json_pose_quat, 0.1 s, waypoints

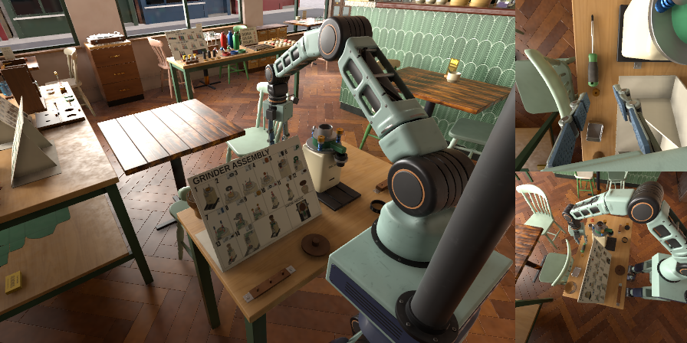R 635 -135 176, -2 0 -100, -96 -26 2, 49. Base. Camera -136 486 734, 68 -46 -57, -58 -82 -3
{"arm": {"position": [0.635, -0.135, 0.176], "rotation": [0.006, 0.795, -0.606, -0.005], "gripper": 0.049}, "base": [0.000, 0.000, 0.000]}

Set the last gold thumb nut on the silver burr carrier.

{"arm": {"position": [0.638, -0.102, 0.115], "rotation": [0.006, 0.843, -0.537, -0.003]}, "base": [0.000, -0.001, 0.001]}
